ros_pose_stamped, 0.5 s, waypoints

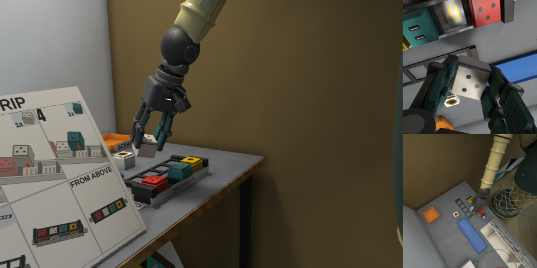R 713 120 903, 35 18 -92, 20 94 27, 44. Camera 5 579 1114, 73 -65 -24, -67 -74 -2
pose: {position: {x: 0.7135, y: 0.1198, z: 0.9033}, orientation: {x: 0.122, y: 0.972, z: 0.115, w: 0.167}}
gripper: {position: 0.0440}

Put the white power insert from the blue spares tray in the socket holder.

pose: {position: {x: 0.6980, y: 0.1153, z: 0.9045}, orientation: {x: 0.264, y: 0.943, z: 0.139, w: 0.146}}
gripper: {position: 0.0344}
